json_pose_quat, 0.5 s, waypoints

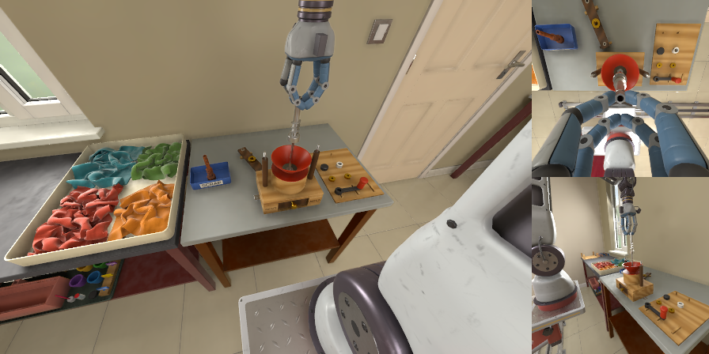R 711 -2 387, -1 0 -100, 3 -100 0, 8, tips 19 -12 147, 18 12 147, -18 6 145, -18 -5 145. Camera 304 174 583, 67 -14 -73, -21 -98 0
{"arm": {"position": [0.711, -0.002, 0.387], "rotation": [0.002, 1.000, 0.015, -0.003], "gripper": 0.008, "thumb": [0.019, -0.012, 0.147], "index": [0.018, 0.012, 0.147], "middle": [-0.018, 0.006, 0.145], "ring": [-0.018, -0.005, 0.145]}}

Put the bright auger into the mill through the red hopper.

{"arm": {"position": [0.712, -0.001, 0.376], "rotation": [0.001, 1.000, 0.020, -0.001], "gripper": 0.000, "thumb": [0.019, 0.005, 0.139], "index": [0.019, -0.012, 0.135], "middle": [-0.018, -0.014, 0.134], "ring": [-0.018, 0.015, 0.134]}}
